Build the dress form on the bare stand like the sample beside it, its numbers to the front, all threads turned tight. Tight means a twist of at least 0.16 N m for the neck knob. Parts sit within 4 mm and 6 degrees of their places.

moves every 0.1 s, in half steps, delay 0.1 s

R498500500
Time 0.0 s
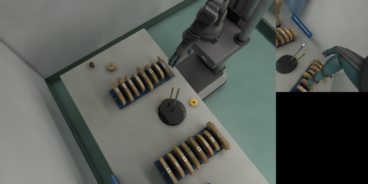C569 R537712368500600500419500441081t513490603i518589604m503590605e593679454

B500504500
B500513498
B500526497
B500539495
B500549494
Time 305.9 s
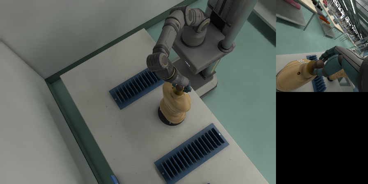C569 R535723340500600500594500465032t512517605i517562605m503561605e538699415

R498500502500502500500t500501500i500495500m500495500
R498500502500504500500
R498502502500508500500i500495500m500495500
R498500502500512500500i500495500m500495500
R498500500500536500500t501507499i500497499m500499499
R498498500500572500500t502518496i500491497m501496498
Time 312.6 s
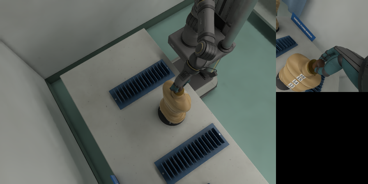C569 R535724339501600501412501453024t512521604i517558605m503558605e563683434

R496496499502632502500
R496498501502612502500
R498498502502586502500
R498496502502552502500
hold
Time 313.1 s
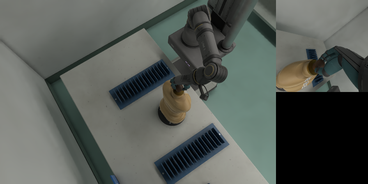C569 R534724339500600500407501537024t512521604i517558605m503558605e557695410

hold
hold
R500496502500490500500t504521493i500486496m501491497
R500496502500474500500t501508498i500495499m500496499
R500496502500440498500t500499500i500501500m500501500
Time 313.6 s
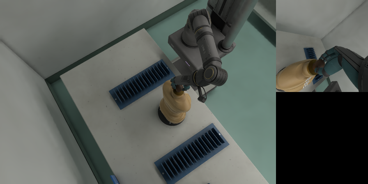C569 R535724339500600500408500539024t512521604i518558605m503558605e557697407

R500496502500410498500t499499500
R500496502500390498500t499499500i500502500m500502500
R501498504500384500500t499498500i500502500m500502500
R502500502500384500500i500502500m500502500
R500500502500384498500
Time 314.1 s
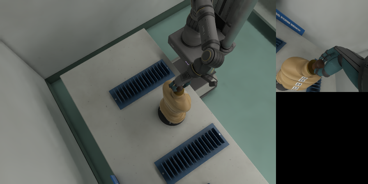C569 R535723339500600501406501466030t511518604i518561605m503560606e559686426

R500500502498384498500
R498498502498390498500
R496496501496426499500i500499500
R496496499498464500500
Rt501499500
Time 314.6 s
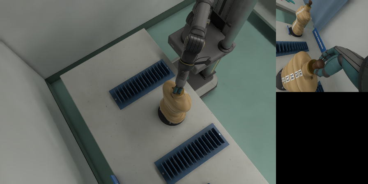C569 R535723339500600500456500410032t511517604i518561605m503561606e566682439

Rt501500500m501500500
hold
Rt501503500i500498500m501496499
R498500500498502500500t501505500i500496500m500494499
R496500499498506500500t501505500m500494500
R496500501500510500500t501500500i500496500m500501500
R496500501500518498500t501506499i500498500m500499500
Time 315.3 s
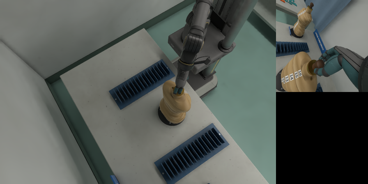C569 R535723339500600500457500410027t512518605i518558605m503558605e566682439

R498502502500532498500t501517496i500492498m500495498
R498500500500546500500t502525492i499487496m500492497
R498500500500556500500t502519495i499489497m500494498
R496500499500560500500t502519495i499488497m501492498
R496500499500560500500t503520494i499487496
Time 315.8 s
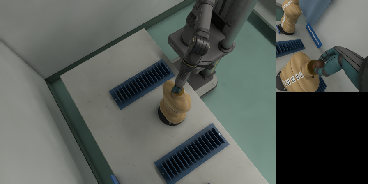C569 R535724339501600500434501424025t512521604i518557605m503558605e565683437

R496500499500558500500i499488497
R496500501500558500500t503520494
R496500501500560500500
R496500501500560500500
R496500501500560500500
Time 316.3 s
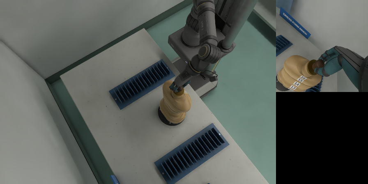C569 R535724339501600500407501462025t512520604i518557605m504558606e560685430

R496500501500558500500t502521493i499488496
R498500502500558500500t502520494
R498500502500558500500t502522493i499487496m500492497
R498500502502558500500t503520494i499489496m500493497
R498500502502558500500t504522493i499487496m500492497
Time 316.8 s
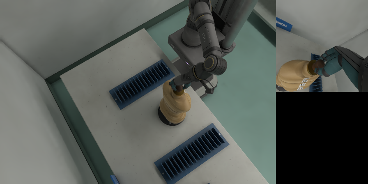C569 R535724339500600500400500508025t511520604i518557605m504558606e557690417

R497500504500556500500t506525492i499486496m500491497
R497500504500538500500t508527490i499484495m500489496
R497500504500520500500
Rt510527490
hold
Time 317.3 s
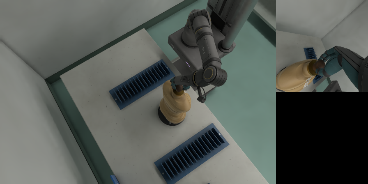C569 R534724339500600500409500542024t508521604i518556605m503558605e557698406

R498498502
Rt511527490
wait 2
R500500502500500500500t512527490
Rt508517496i499490497m500493498
Rt501503500i500498500m500499500
Rt500499500i500501500m500501500
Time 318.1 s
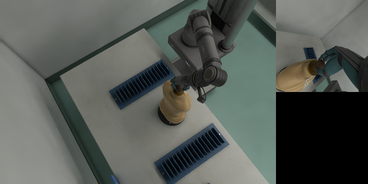C569 R534724339500600500409500542026t508520604i519557605m503559606e557698406

Rt500499500i500502500m500501500
Rt500498500i500502500m500502500
Rt500498500i500502500m500502500
R498498502t502492500i499507500m500507500
Rt503494500i499508500m500506499
Rt504496500i499505500m500503499
hold
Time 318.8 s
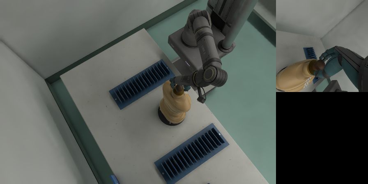C569 R534724339500600500410500543040t510513604i518565605m503566605e557698405

hold
Rt501500500
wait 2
R497486504500486500500t501496500i500504500m500505500
R497470504500474500500t501490500i500510500m500510500
R497456504498462500500i500509500
R499454504500458500500
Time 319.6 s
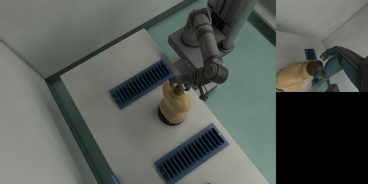C569 R534721339500600500406500533052t513507604i518572606m503572605e558696407

R503452510500456500500
R505452523500456500500t500499500
R510454544498454500500
R517456563500454500500
R522458576500456500500
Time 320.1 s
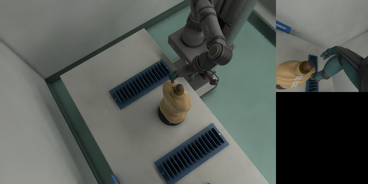C569 R536710344500600500400500498060t513503604i518575605m503575605e559689419

R523460578500458500500
R522462572500460498500
R519466563500464498500
R512476542500476498500
hold
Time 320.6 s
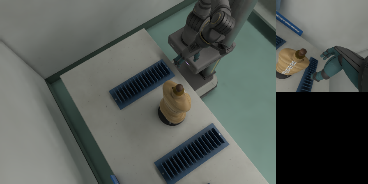C569 R541702360500600500406500467060t513503604i518575605m503575605e572682443

hold
R496500499
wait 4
R496500499
hold
hold
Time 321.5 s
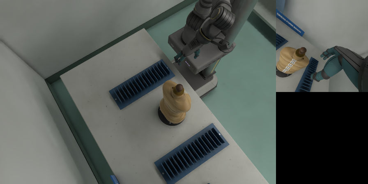C569 R541701361500600500406500465060t513503604i518575605m503575605e575682446

hold
hold
hold
hold
hold
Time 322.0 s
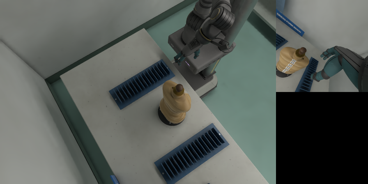C569 R541701361500600500406500465060t513503604i518575605m503575605e574682446

hold
hold
hold
hold
hold
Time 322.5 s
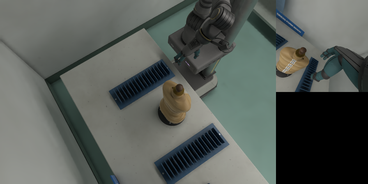C569 R541701361500600500406500465060t513503604i518575605m503575605e574682446

done
